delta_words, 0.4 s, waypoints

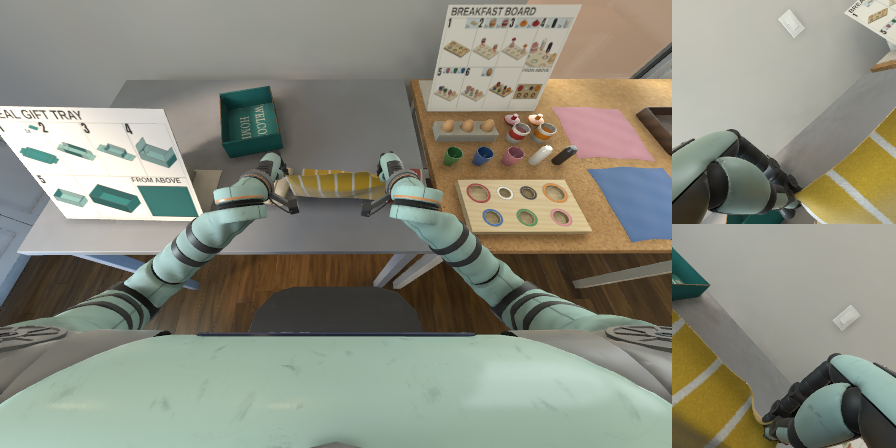R 113 449 352, -2 91 41, -5 -41 91, 0, tips 12 35 105, 18 38 104, 3 38 105. L -130 449 353, 11 91 40, 1 41 -91, 0, tips 11 -41 104, 19 -40 105, 3 -37 105. Base. Head 0 60. Camera 1404, 0 90 43, 100 0 0

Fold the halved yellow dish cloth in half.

R down 26 near 28 tipnear 3 open 1t506533480i497480488m502489493 L down 26 near 28 tipnear 3t506468482i495523487m501510494 B500500500
